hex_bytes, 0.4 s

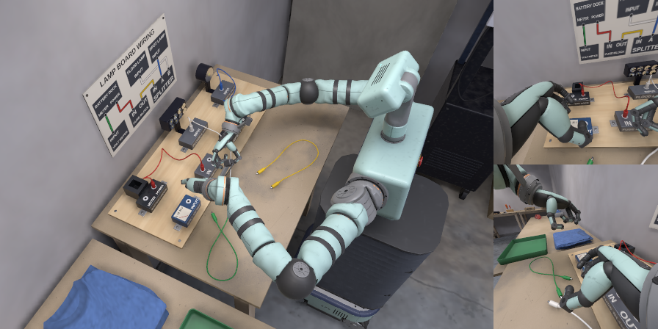R -61 1086 757, 32 67 -67, -90 1 -43, 24, tips 13 14 90, 13 65 92, 5 36 62. L -146 1036 661, 2 83 56, 100 0 -4, 24, tips 13 -14 91, 14 -65 91, 6 -36 62. Base. Camera 2120, 0 82 58, 100 0 0

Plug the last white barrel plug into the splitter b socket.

8AA8588F186474A79BB3C800800800800800800800800800804801802800800800B46800800800800800800800800800800800800
